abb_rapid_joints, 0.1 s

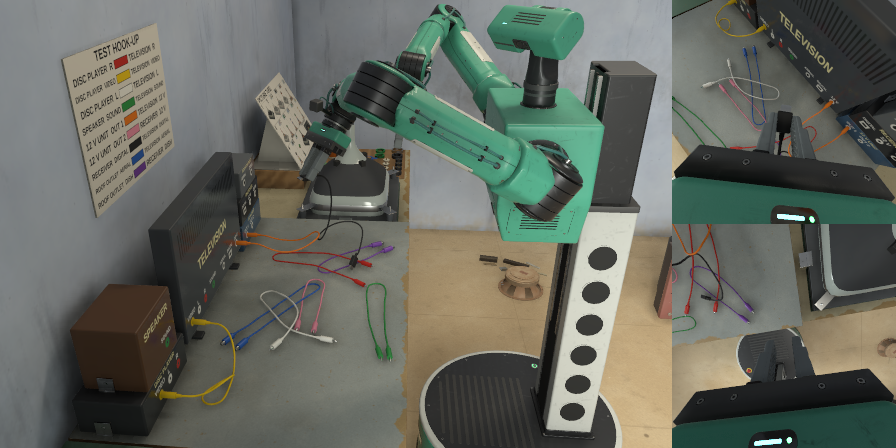R joints 141 52 -114 139 -66 78 -101, 373 -198 269, 15 0 -99, 0 -100 0, 22. L joints 123 15 -110 105 87 -95 125, 583 72 278, 46 42 -78, 67 -75 0, 19. Torso joints 532. Base. Camera 357 1402 809, 11 -89 -44, -99 -11 -2
T_ROB_R: MoveAbsJ [140.6,51.6,-114.5,138.8,-65.8,78.2,-100.6], vmax, fine, tool0;
T_ROB_R: g_MoveTo 22.2;
T_ROB_L: MoveAbsJ [122.9,14.9,-110.1,104.8,86.8,-95.2,125.0], vmax, fine, tool0;
T_ROB_L: g_MoveTo 18.8;
Set_torso [532.0];
Set_base [0.0,0.0,0.0];

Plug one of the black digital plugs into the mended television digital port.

T_ROB_L: MoveAbsJ [128.6,12.3,-107.5,105.7,88.4,-97.9,122.8], vmax, fine, tool0;
T_ROB_L: g_MoveTo 0.0;
